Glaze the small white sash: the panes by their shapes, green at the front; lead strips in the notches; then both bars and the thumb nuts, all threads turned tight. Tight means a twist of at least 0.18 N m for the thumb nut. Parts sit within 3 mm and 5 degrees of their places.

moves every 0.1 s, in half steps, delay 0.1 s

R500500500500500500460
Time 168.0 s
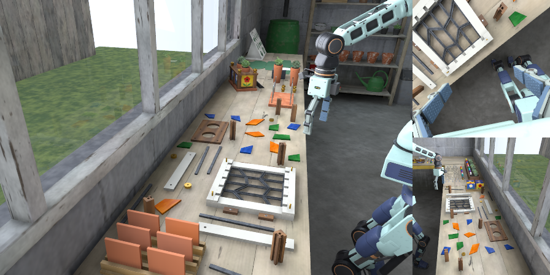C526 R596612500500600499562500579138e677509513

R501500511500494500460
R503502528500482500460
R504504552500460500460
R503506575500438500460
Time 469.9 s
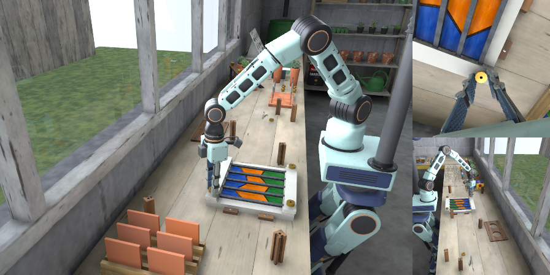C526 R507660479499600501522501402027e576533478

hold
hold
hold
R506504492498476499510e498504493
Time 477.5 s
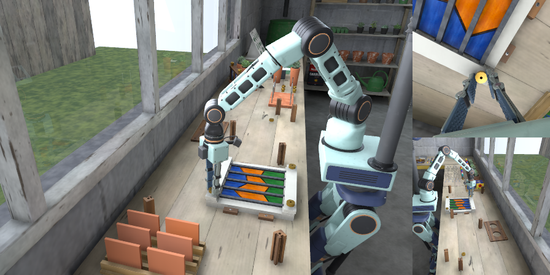C526 R507661479500600501532501405025e576534477

Re504506485
hold
hold
R505504491498476499512
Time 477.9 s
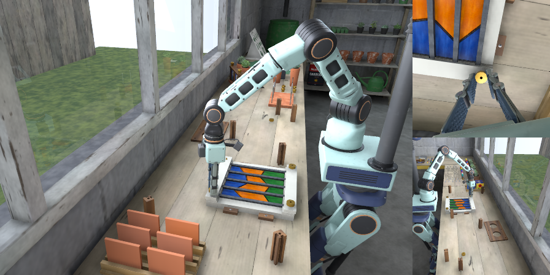C526 R507660479499600501516501401025e576535475

R505504491498448499500
R506504492498418499500
R501502498500394500500
R500500500500386500500
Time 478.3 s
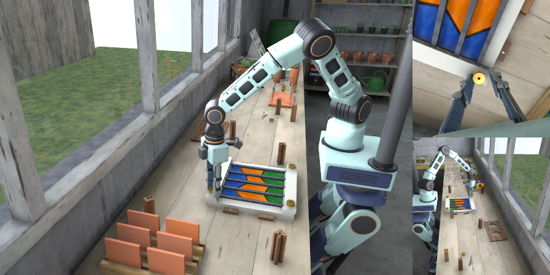C526 R508661478500600501557501418037e575533479

R500500500498386499500
R502500501498386499500
R499500502500386500500
R499500502500386500500
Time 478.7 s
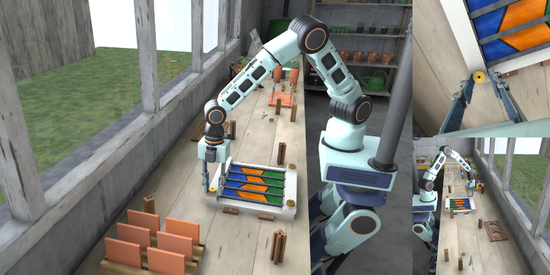C526 R508661478500600500599500489037e573531487

R500498500499386502500
R499498502499386502500
R500500500500388500500
R500502500501388498500
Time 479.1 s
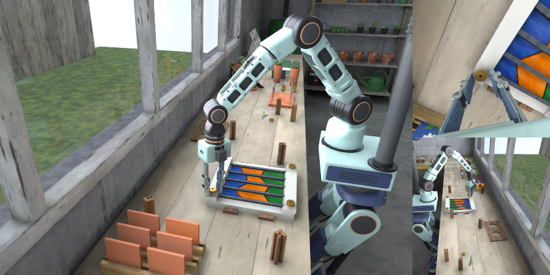C526 R508661478500600500574500568037e571530495

R502500501500386500500
R499500502500386500500
R499500502500388500500
R500500500500388500500
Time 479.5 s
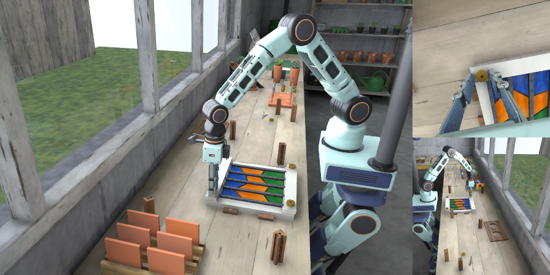C526 R508661478500600500497500600037e568531503

R500500500500388500500
R500500500500386500500
R500500500500386500500
R500500503502388501500
